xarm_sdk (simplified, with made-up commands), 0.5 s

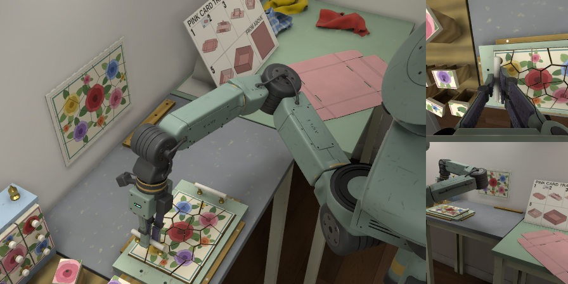R 622 174 91, 3 20 -98, -6 -98 -21, 10. Base. Camera 176 680 976, 36 -65 -67, -88 -48 -1
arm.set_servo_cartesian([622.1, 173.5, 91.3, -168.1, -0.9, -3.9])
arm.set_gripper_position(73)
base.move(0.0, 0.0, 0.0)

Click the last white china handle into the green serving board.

arm.set_servo_cartesian([589.0, 213.6, 86.1, -167.7, -0.6, -0.2])
arm.set_gripper_position(3)
base.move(-0.1, 0.0, 0.0)
